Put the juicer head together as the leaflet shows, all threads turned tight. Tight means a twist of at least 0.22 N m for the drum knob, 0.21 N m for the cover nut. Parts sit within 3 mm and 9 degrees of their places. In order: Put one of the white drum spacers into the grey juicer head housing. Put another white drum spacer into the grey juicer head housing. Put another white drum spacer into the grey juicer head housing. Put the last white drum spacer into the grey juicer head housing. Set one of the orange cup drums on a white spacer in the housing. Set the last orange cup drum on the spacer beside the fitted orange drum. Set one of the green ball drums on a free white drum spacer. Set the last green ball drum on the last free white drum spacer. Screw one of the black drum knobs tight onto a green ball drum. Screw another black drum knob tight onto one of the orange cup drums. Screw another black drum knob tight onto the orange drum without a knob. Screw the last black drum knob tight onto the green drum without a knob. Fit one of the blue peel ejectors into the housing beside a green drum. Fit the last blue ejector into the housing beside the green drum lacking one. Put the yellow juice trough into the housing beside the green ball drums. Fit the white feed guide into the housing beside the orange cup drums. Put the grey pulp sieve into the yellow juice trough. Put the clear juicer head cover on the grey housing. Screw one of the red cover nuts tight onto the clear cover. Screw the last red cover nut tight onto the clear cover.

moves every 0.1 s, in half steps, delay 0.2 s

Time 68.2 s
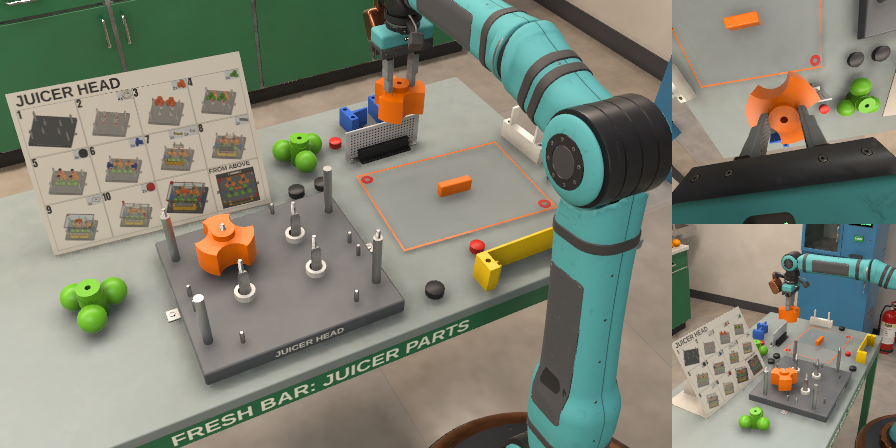C543 R530675537501600500410501457039

R416476382500510500500
R414478384500510500500
R416482382499508502500
R415486382499508502500
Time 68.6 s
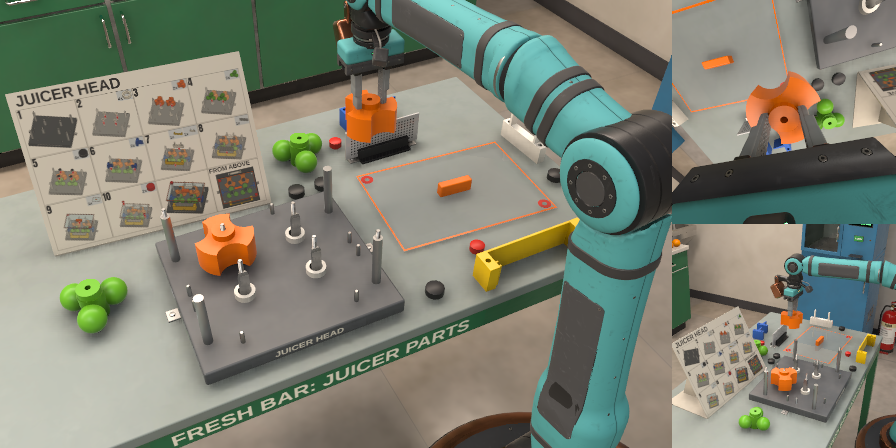C543 R514671516501600500407501463039

R416494382499508502500
R416500383499510502500
R421514391497508501500
R427526399498508499500
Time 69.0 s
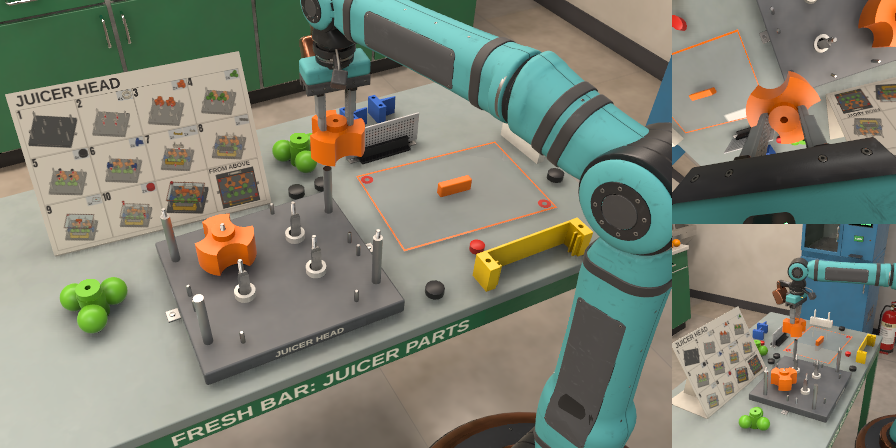C543 R499669495500600501405501468039

R441534419498506499500
R455534439
R475524464499504502500
R487514480
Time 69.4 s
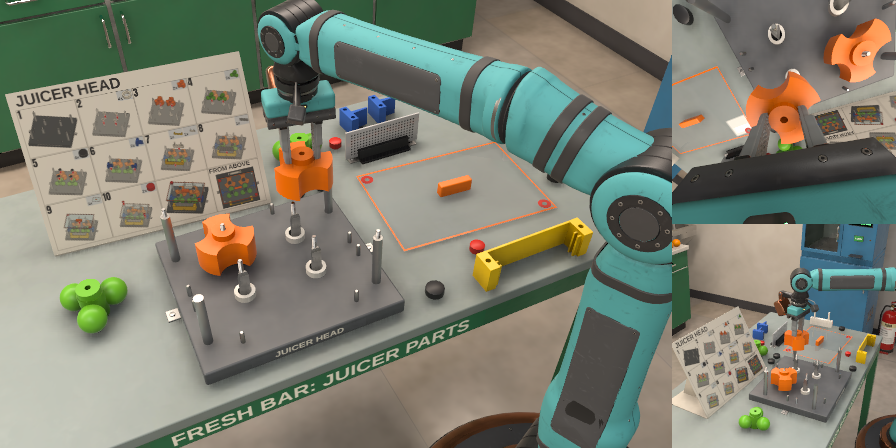C543 R485674476501600500404501473039

hold
hold
hold
hold
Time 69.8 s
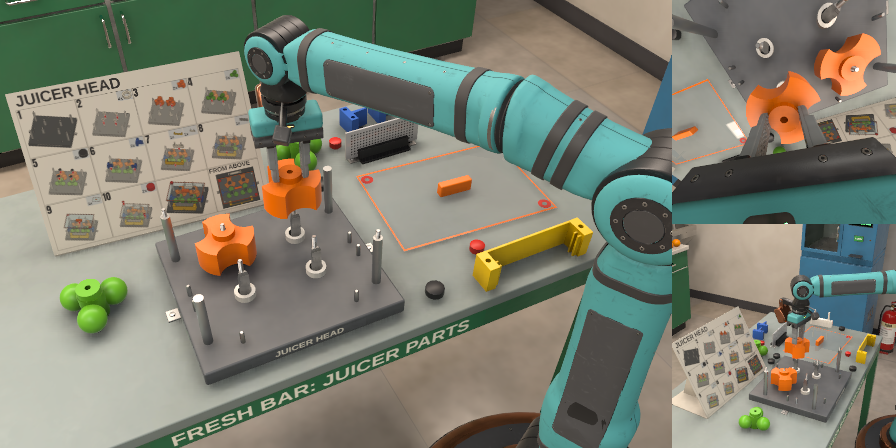C543 R482677471500600500403500474039

hold
hold
hold
R506496500
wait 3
R502498499
R504502499500498500500
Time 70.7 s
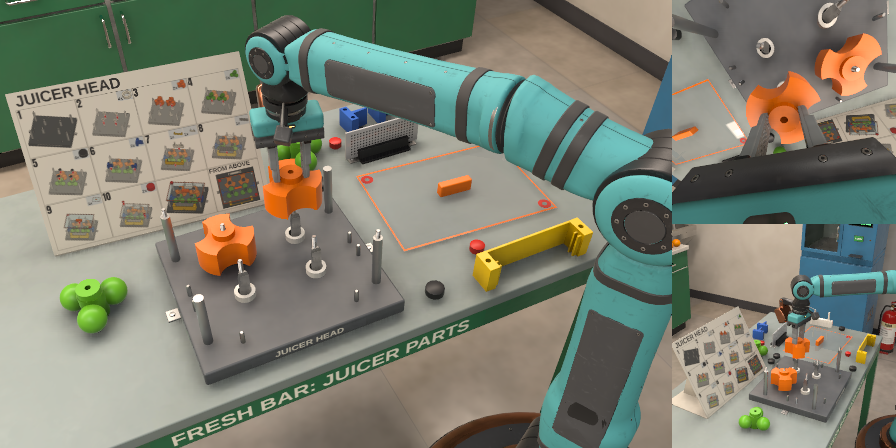C543 R482677471500600500403500474039

R504506499
R502510499
R502516499
R502524499
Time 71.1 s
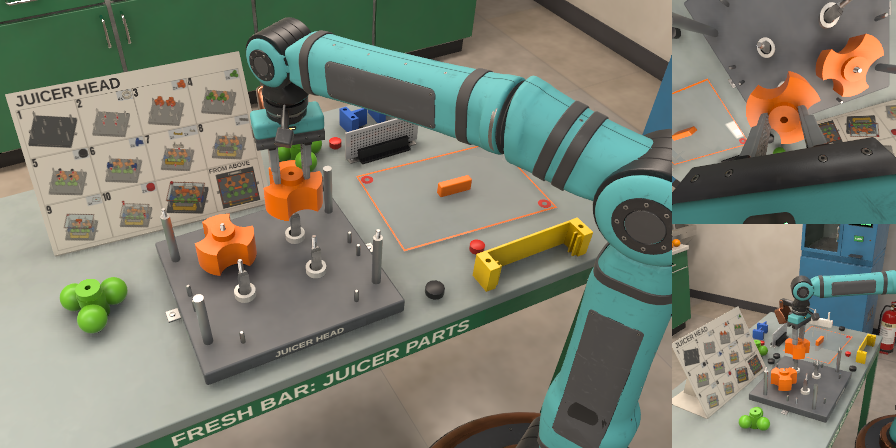C543 R482679471500600500404500473039

R502538499
R502550501
R502558499
R502558499
